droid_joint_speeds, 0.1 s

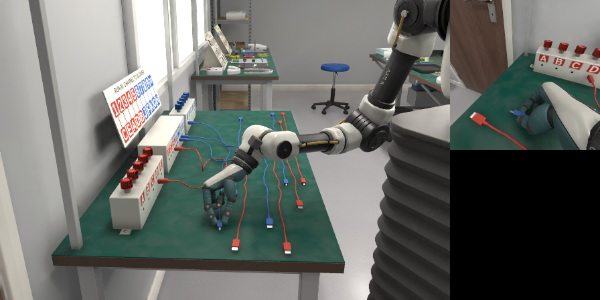R joints -3 22 102 25 -50 42, 477 -300 17, 24 47 -85, 89 -46 0, 0, tips 15 35 125, 16 56 126, 6 44 67, -10 40 59, -21 40 54. Torso joints 387. Base. Camera 842 461 507, -42 -84 -35, -89 45 -1

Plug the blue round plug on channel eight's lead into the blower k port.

[-0.01, 0.13, 0.31, -0.03, -0.27, 0.26, 1.00, -0.007, -0.055, 0.024, -0.014, 0.051, 0.025, 0.000, 0.001, -0.015, 0.001, 0.010, -0.007, -0.002, 0.006, -0.012, 0.000, 0.000, 0.000, 0.00]
